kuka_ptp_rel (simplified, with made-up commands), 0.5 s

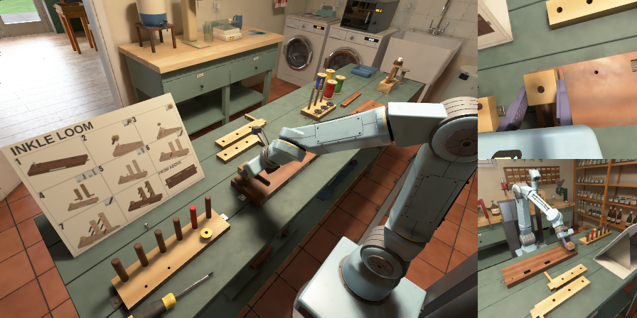R joints -1 0 18 122 -37 28 -144, 495 109 79, 61 0 -79, 0 -100 0, 43. Torso joints 276. Camera 140 576 601, 51 -57 -65, -72 -70 5

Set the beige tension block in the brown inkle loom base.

PTP_REL {A1 -0.39, A2 1.08, A3 -0.06, A4 1.74, A5 -3.89, A6 -2.45, A7 5.45}
GRIP(33.3)
